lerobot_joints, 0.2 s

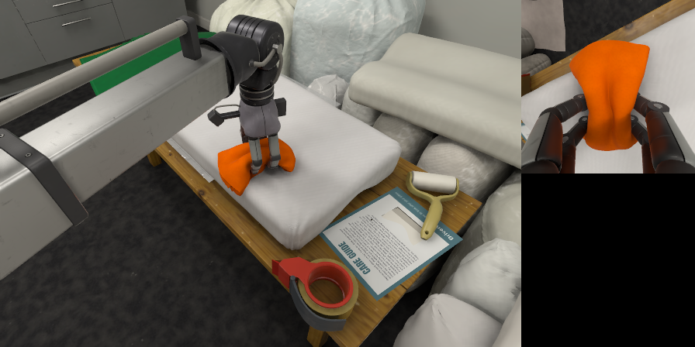R joints -60 210 214 0 -90 -51, 501 784 115, 0 0 -100, -36 93 0, 22, tips 18 -23 146, 18 15 146, -18 16 146, -18 -17 147. Torso joints 651. Camera 556 306 564, -8 69 -72, 100 8 -3
{"j1.pos": -60.1, "j2.pos": 209.7, "j3.pos": 214.3, "j4.pos": 0.1, "j5.pos": -89.9, "j6.pos": -50.9, "grip.pos": 17, "thumb_x.pos": 18.4, "thumb_y.pos": -22.6, "thumb_z.pos": 146.1, "index_x.pos": 18.4, "index_y.pos": 15.5, "index_z.pos": 145.7, "middle_x.pos": -18.4, "middle_y.pos": 16.4, "middle_z.pos": 146.4, "ring_x.pos": -18.4, "ring_y.pos": -16.7, "ring_z.pos": 146.6, "t1.pos": 651.4}

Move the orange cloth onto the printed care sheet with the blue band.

{"j1.pos": -60.1, "j2.pos": 209.7, "j3.pos": 214.3, "j4.pos": 0.2, "j5.pos": -89.9, "j6.pos": -50.9, "grip.pos": 18, "thumb_x.pos": 18.4, "thumb_y.pos": -22.3, "thumb_z.pos": 146.4, "index_x.pos": 18.4, "index_y.pos": 15.5, "index_z.pos": 145.7, "middle_x.pos": -18.4, "middle_y.pos": 13.6, "middle_z.pos": 145.7, "ring_x.pos": -18.4, "ring_y.pos": -13.0, "ring_z.pos": 145.8, "t1.pos": 675.9}
